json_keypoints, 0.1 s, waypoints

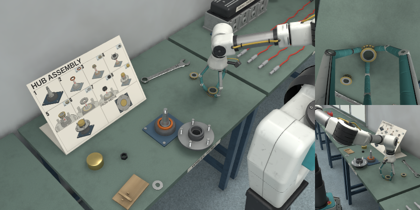R 518 -433 13, 0 0 -100, 0 100 0, 44, tips 0 -25 199, 26 14 199, -26 14 199. Base. Camera -103 490 1043, 51 -48 -72, -68 -73 0
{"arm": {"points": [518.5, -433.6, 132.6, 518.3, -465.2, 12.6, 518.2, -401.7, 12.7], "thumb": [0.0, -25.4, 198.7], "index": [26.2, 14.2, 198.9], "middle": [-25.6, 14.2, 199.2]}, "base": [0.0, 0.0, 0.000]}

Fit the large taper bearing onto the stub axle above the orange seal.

{"arm": {"points": [518.3, -426.6, 142.5, 518.1, -450.7, 22.5, 518.1, -402.2, 22.6], "thumb": [0.0, -8.6, 193.8], "index": [1.1, 1.0, 191.2], "middle": [0.2, 0.6, 190.6]}, "base": [0.0, 0.2, 0.000]}
